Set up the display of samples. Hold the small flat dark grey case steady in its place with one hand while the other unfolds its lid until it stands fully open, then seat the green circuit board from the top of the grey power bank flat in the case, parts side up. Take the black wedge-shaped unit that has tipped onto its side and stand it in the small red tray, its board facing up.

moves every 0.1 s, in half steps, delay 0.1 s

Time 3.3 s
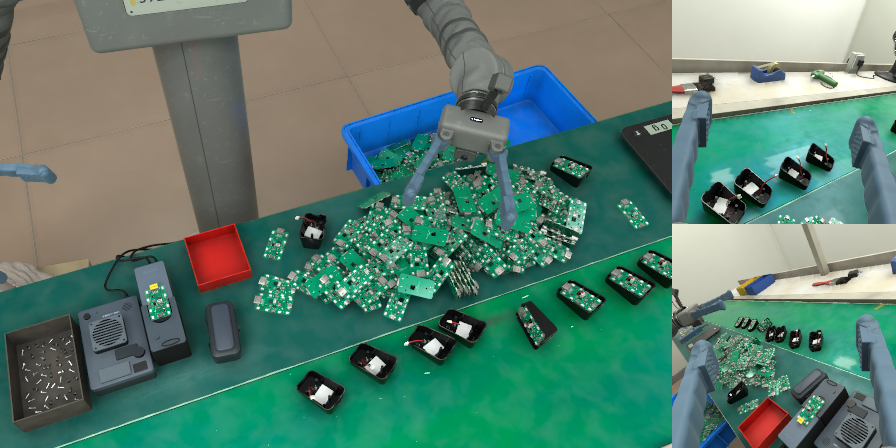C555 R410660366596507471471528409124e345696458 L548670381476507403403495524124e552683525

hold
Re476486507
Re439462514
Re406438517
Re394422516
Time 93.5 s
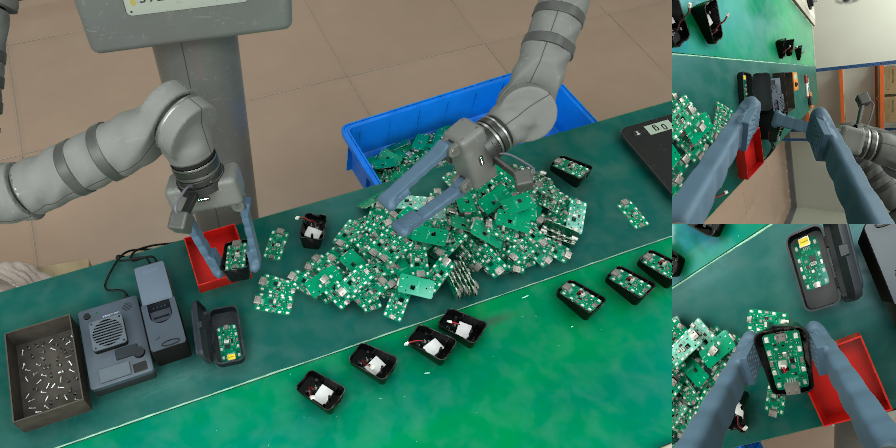C555 R469705380521594474402519489039e377670383 L527680386423527442459409512043e597619492

R450548564499462529500
R453550561499464529500
R465538545501472521500
R480522526501484513500
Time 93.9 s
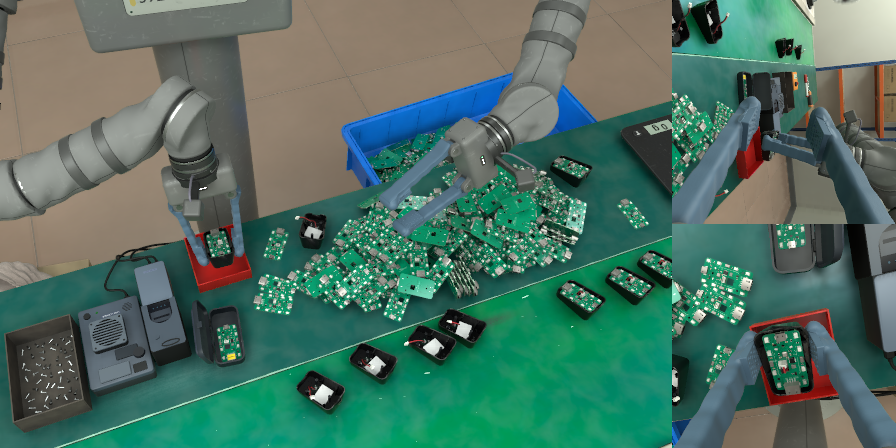C555 R461713390511597476405503468039e375670383 L527680386423527442459409512043e597619492

hold
hold
hold
R502522499500502500500e496522518
R504544499e493538531
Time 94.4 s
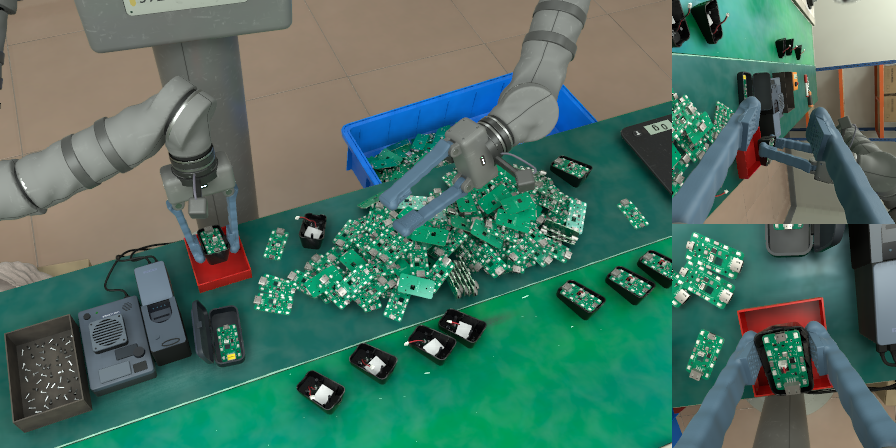C555 R459715393509597478407500464039e375670383 L527680386423527442459409512043e597619492

R502554500
R502548500
R500536500
R500526500500500500510
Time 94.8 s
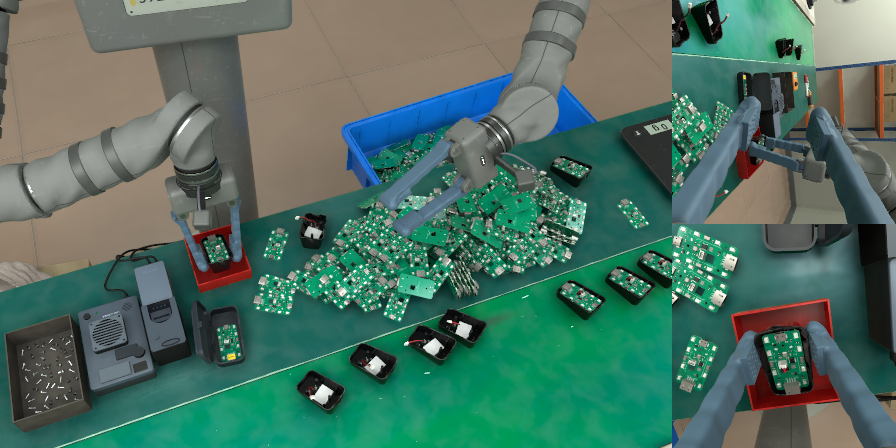C555 R459722392508597478406500465039e374676388 L527680386423527442459409512043e597619492

R500514500500500500508
hold
hold
hold
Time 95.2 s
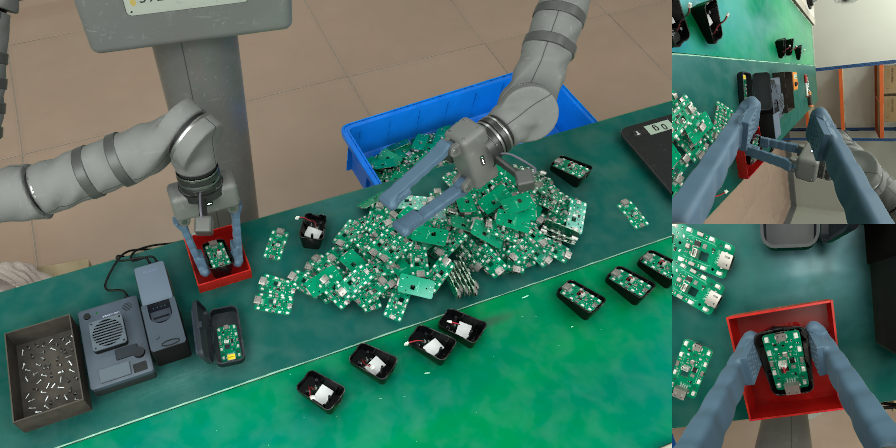C555 R459725392508597477406500465039e374677390 L527680386423527442459409512043e597619492

hold
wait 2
R500488500
R500472500
R500442500
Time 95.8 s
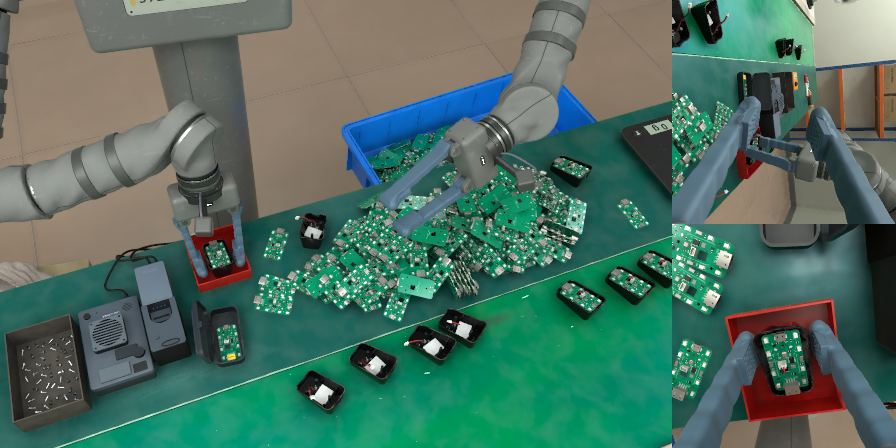C555 R459725392508597478406500465047e374677390 L527680386423527442459409512043e597619492

R498414500500500500523
R490390498e515420438
R482376496500500500500
R475370494
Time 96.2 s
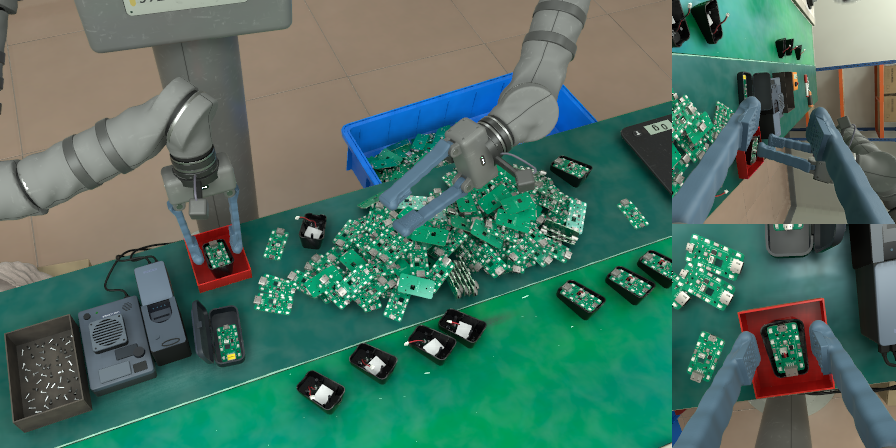C555 R459713392509597477406500465047e376669383 L527680386423527442459409512043e597619492

R473376494
R479412495e498408456
R488452497
hold
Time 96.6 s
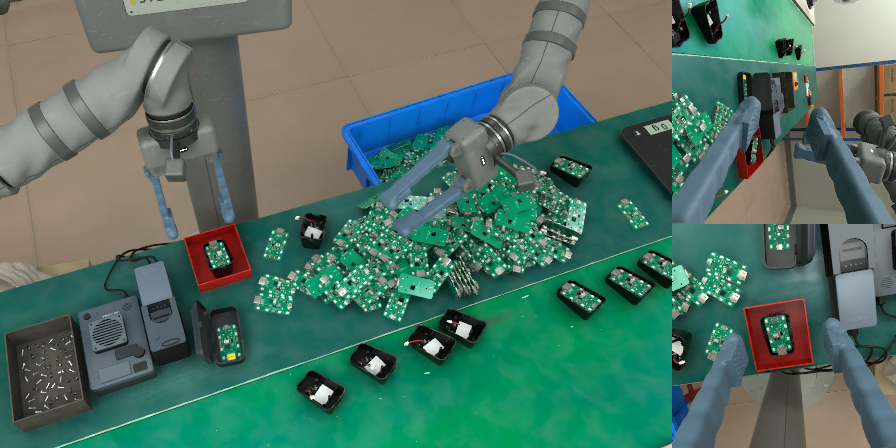C555 R455692391509597477406500465070e376650372 L527680386423527442459409512043e597619492

hold
hold
hold
hold
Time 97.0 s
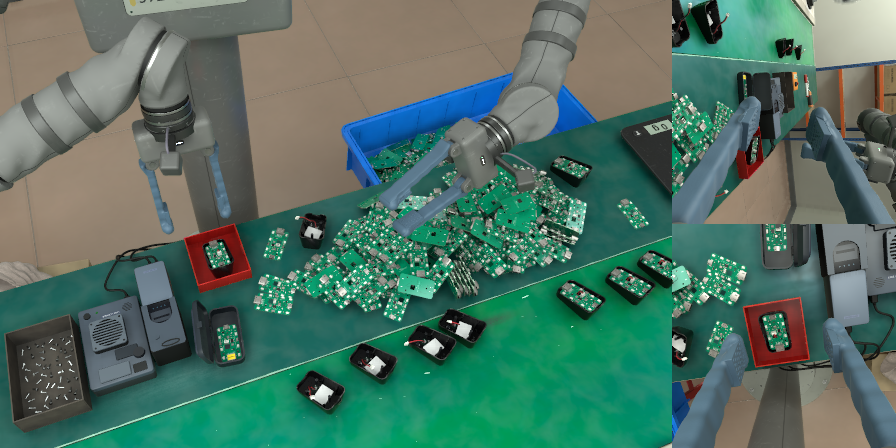C555 R454690391509597477406500465070e376648371 L527680386423527442459409512043e597619492

hold
hold
hold
hold
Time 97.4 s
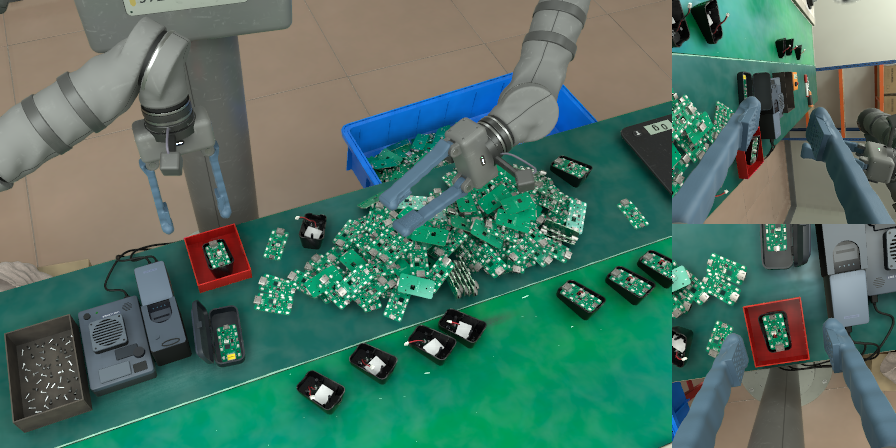C555 R454690391508597477406500465070e376648371 L527680386423527442459409512043e597619492

hold
hold
hold
hold
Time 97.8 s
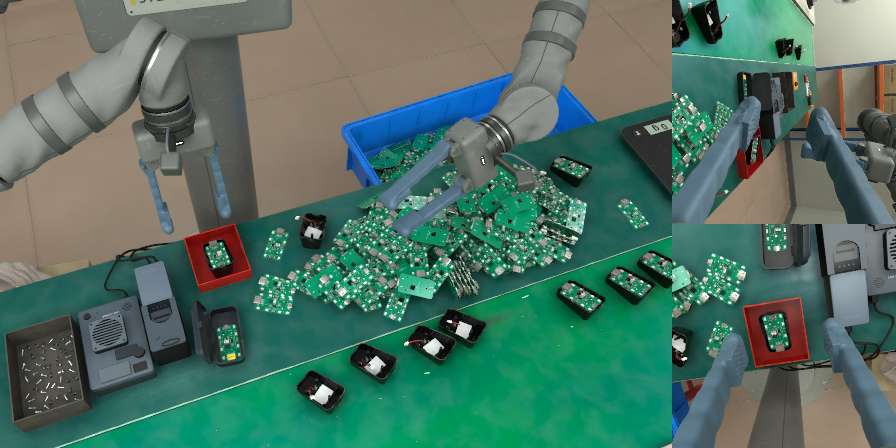C555 R454690391508597477406500465070e376648371 L527680386423527442459409512043e597619492

done
